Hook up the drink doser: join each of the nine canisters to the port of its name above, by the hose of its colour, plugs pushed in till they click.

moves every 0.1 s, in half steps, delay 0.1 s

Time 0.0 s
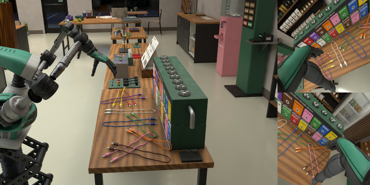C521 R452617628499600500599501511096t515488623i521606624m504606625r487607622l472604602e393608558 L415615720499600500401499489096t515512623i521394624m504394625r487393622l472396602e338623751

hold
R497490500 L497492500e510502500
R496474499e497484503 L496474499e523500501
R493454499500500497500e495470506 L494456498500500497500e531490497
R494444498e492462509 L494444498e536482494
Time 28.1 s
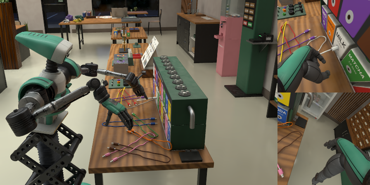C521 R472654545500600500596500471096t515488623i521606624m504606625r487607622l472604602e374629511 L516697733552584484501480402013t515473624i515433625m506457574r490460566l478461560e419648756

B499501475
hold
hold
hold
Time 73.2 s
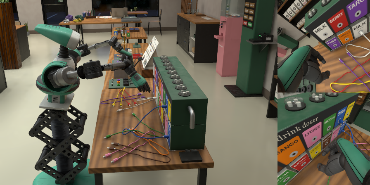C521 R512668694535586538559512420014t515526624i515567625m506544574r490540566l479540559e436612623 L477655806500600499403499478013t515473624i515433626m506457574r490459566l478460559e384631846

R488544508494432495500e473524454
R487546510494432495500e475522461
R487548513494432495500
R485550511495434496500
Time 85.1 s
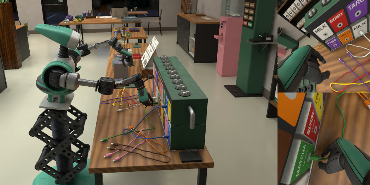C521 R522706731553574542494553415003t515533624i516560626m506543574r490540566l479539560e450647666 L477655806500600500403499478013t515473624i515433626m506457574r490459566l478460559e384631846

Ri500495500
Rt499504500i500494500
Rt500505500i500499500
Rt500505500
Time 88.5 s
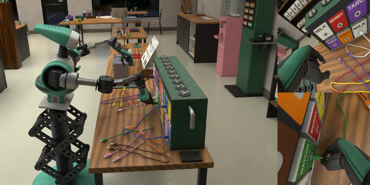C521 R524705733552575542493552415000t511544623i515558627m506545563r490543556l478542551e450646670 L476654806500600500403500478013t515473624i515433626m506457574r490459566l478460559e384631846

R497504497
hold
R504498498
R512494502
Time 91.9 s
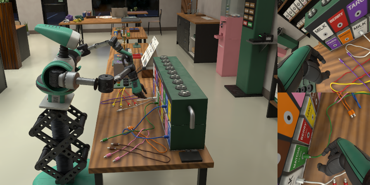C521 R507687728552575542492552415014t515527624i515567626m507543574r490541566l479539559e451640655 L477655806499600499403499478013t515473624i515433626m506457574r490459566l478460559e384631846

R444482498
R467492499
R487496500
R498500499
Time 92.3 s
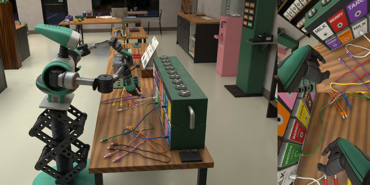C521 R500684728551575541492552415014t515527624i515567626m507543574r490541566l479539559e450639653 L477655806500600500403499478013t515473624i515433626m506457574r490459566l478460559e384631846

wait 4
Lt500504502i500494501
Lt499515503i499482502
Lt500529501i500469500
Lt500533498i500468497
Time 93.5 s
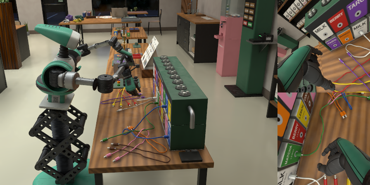C521 R500684728551575541492552415014t515527624i515567626m507543574r490541566l479539559e450639653 L477655806500600500403499478070t515511623i515395624m506457574r490459566l478460559e384631846

hold
R484482484497490503500 L503518521500498500500t500490502i500509502
R471464466493478505500 L507542542500496500500t500485502i500515502
R466448438487462510500 L508576556500494500500t500484499i500516498
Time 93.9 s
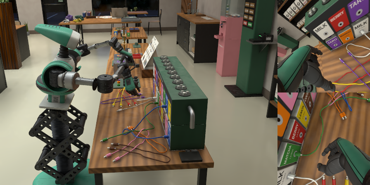C521 R496680724545577544500550413014t515527624i515567626m507543574r490541566l479539559e450637648 L478660812499600499403499476055t515501625i515406626m506457574r490459566l478460559e382631846

R468442416481452513500 L508602559501494498500t500488494i500512493
R475440399479444513500 L508622559501494498500t500490488i500511486
R480442390477440512500 L508630553t501490484i501511485
R484446385475440511500 L505632541500496500500t500490487i501510489
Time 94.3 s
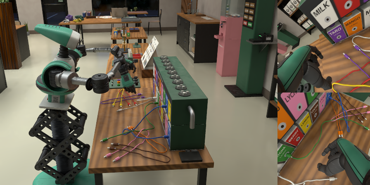C521 R490670706524586546526540412014t515527624i515567626m507543574r490541566l479539559e443631629 L479681822500600500404499473035t516488614i516420613m506457574r490459566l478460559e376632847

R486450382474440510500 L501630530501494498500t501488492i501510495
R488456383472440505500 L498614509t501490497i501509499
R489460382472438503500 L495590493t501489499i501511500
R489464382472438500500 L496550489t501492500i501505500
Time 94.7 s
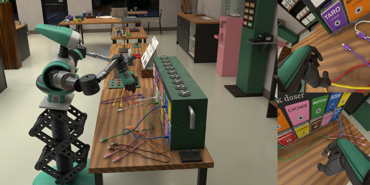C521 R487661683503594535560526424014t515527624i515567626m507543574r490541566l479539559e430627612 L479704825500600500404500471016t517476606i517432608m506457574r490459566l478460559e378635847

R491470383470438499500 L498518493i500504500
R489474387471440494500 Lt499504500i500503499
R491478391472440493500 Lt499502499i501508498m500500498r500500498l501500499
R491484399476440491500 Lt500501500i500501500m500500501r500501500l501501501
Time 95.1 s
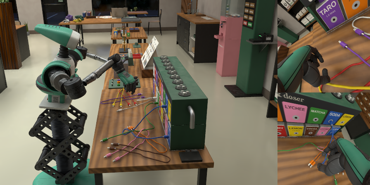C521 R484656656495599513590510457014t515527624i515567626m507543574r490541566l479539559e413627599 L479707824500600500404500471011t517474606i518439607m506457573r490459565l479460559e378636846

R493488408478444489500 Lt501497500m500500501
R493494430481452489500 Lt501498500i500498500m500500501r500500501
R496496452485462490500 Lt500498500i500499500
R498500475491478495500 Li500499500
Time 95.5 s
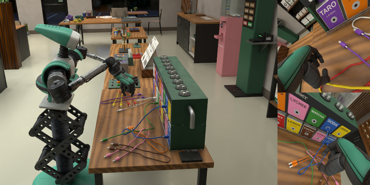C521 R483654643500600501599500486014t515527624i515567626m507543574r490541566l479539559e397629592 L479707824500600500404500471009t517471606i518437607m506457574r490460566l479461560e378636846

R499500492497490497500
hold
R500498503500500500500
R500498500 L500500500
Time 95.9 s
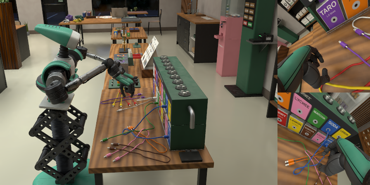C521 R483655642500600500599500488014t515527624i515567626m507543574r490541566l479539559e396629592 L479707824500600500404500471009t517470606i518436607m506457574r490460566l479461560e378636846

hold
hold
L491516480500488500500
L484532460499476502500
L480548452499472502500
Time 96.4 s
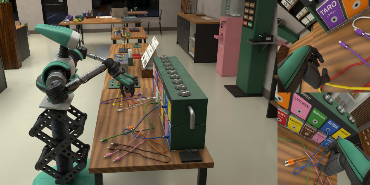C521 R483654642500600500599500488014t515527624i515567626m507543574r490541566l479539559e396629592 L478709821500600500406500466009t517470606i518436607m506457574r490460566l479461560e380637846

R500500500 L485552462500478500500
L491550477500488500500
L496538492
L500528500
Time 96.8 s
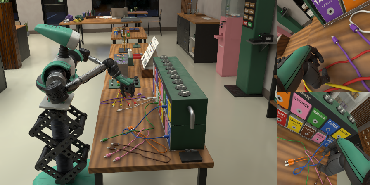C521 R483654642500600500599500488014t515527624i515567626m507543574r490541566l479539559e396629592 L475719815500600500411500454008t517470606i518436607m506457574r490460566l479461560e384641845

L500520500
L498512499
hold
Lt501500501i500500501
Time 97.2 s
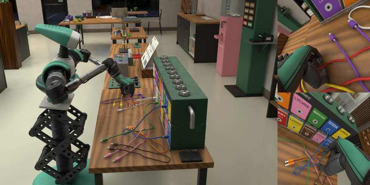C521 R483654642500600500599500488014t515527624i515567626m507543574r490541566l479539559e396629592 L475721815500600500411500454008t517470606i518436607m506457574r490460566l479461560e385642845

Lt501498501i500502501
Lt500496501i500504501
hold
Lt500496500i500504500
L499508502i500504501
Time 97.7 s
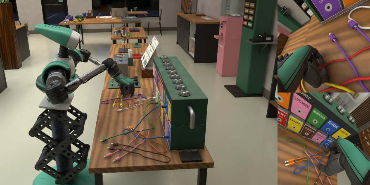C521 R483654642500600500599500488014t515527624i515567626m507543574r490541566l479539559e396629592 L475721815500600500411500454004t517467606i518439607m506457574r490460566l479461560e385642845

Li500504501
Lt500498500i500504501
Lt500498500i500504500
Lt500498500i500504500
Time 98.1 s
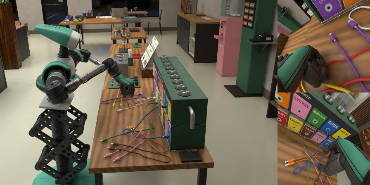C521 R483654642500600500599500488014t515527624i515567626m507543574r490541566l479539559e396629592 L476721815501600500411500454000t517464606i518443607m506457574r490460566l479461560e385642845

Lt500497500i500504500
Li500504501
Lt500497500
Lt500496500i501504500
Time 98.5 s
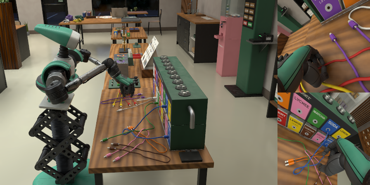C521 R483654642500600500599500488014t515527624i515567626m507543574r490541566l479539559e396629592 L476721815501600500411501454000t518463607i519446608m507457574r490460566l479461560e385642845

Li501505500
Lt500500499i500501500
Lt500496498i500504498m500500499r500500499l500499499
Lt501493496i501507496m500500497r500500497l500500498
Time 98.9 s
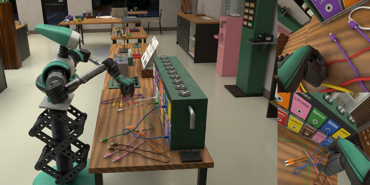C521 R483654642500600500599500488014t515527624i515567626m507543574r490541566l479539559e396629592 L476721815501600500411500454000t518463607i519446608m507457574r490460566l479461560e385642845

Lt501490495i502509495l501500497
Lm500500497r500500497l501500497
Lm500500497r500500497
Lm500500497r500500497l500500497
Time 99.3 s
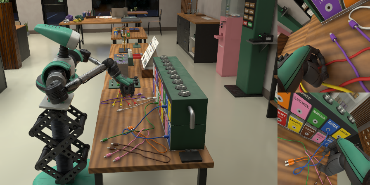C521 R483654642500600500599500488014t515527624i515567626m507543574r490541566l479539559e396629592 L475721815500600500411500454000t519462606i522447607m507457570r490460562l479461556e384642845

Lm500500497r500500497
Lm500500497r500500497l500500498
Lm500500497r500499497l500499498
Lm500500497l500499498
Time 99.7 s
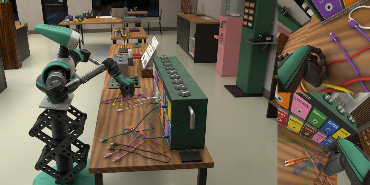C521 R483654642500600500599500488014t515527624i515567626m507543574r490541566l479539559e396629592 L475721815500600500411500454000t519462606i522447607m507457567r490460559l479461554e384642845

Lm500500497r500499498
Lm500499498r499499498l500499499
Ll500499499
L497494500m500499499r499499499
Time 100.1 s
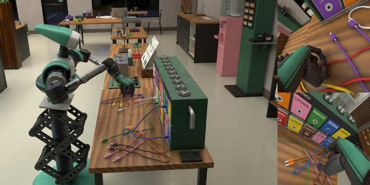C521 R483654642500600500599500488014t515527624i515567626m507543574r490541566l479539559e396629592 L475721815500600500411500454000t519462606i522447607m507456563r490458557l478459552e384642845

L496470507m500499499r500499499l500499499
L496438517r500498499
L495412525
L494400529
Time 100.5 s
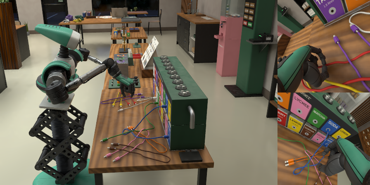C521 R483654642500600500599500488014t515527624i515567626m507543574r490541566l479539559e396629592 L475711818500600500411500454000t519462607i522447608m507455563r490457556l478458551e380638846

L494394529
L496392530
L496390530
L496390530
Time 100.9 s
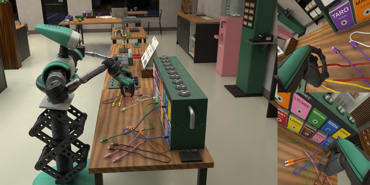C521 R483654642500600500599500488014t515527624i515567626m507543574r490541566l479539559e396629592 L474689824500600500411500454000t519462607i522447608m507455563r490457556l478458551e373632847

L497390529
L498390527
L499390523
L499390517
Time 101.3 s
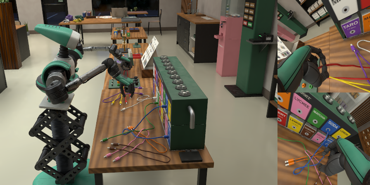C521 R483654642500600500599500488014t515527624i515567626m507543574r490541566l479539559e396629592 L473667830500600500411500454000t519462607i522447608m507455563r490457556l478458551e371629847

L500390513
L499388507
L500388500
Re500502500 L501388496e554494495
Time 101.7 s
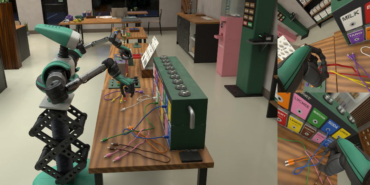C521 R483654642500600500599500488014t515527624i515567626m507543574r490541566l479539559e396629592 L473645831500600500411500454000t519462607i522447608m507455563r490457556l478458551e378630847

L501388493e560488493
L500386490e566480490
L499390486e570478485
L500392484e571470481
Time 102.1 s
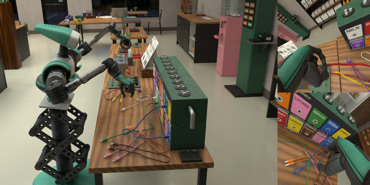C521 R483654642500600500599500488014t515527624i515567626m507543574r490541566l479539559e396629592 L474619829500600500411500454000t519462607i522447608m507455563r490457556l478458551e390626844

Re501500498 L500396484e569462474
L502404486e558456470
Re500498500 L500418487e539452472
L499442492e520462483
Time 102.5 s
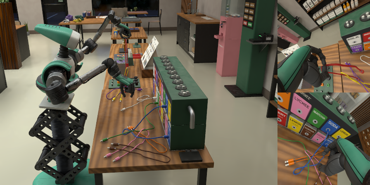C521 R483655642500600500599500488014t515527624i515567626m507543574r490541566l479539559e396630592 L474601826500600500411499454000t519462607i522447608m507455563r490457556l478458551e402618839

L498468496e504476493
hold
hold
hold
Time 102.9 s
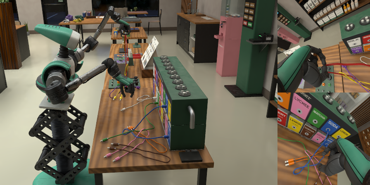C521 R483654642500600500599500488014t515527624i515567626m507543574r490541566l479539559e396629592 L474599826500600500411500454000t519462607i522447608m507455563r490457556l478458551e402615838

hold
hold
hold
L500498497
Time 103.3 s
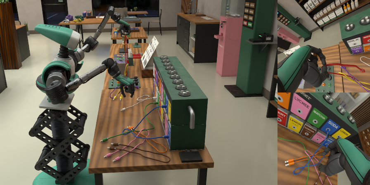C521 R483654642500600500599500488014t515527624i515567626m507543574r490541566l479539559e396629592 L474599826500600500411500454000t519462607i522447608m507455563r490457556l478458551e402615838

hold
hold
L500500500
hold
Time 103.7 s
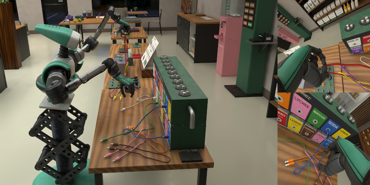C521 R483654642500600500599500488014t515527624i515567626m507543574r490541566l479539559e396629592 L474599826500600500411500454000t519462607i522447608m507455563r490457556l478458551e403615838

hold
hold
hold
hold
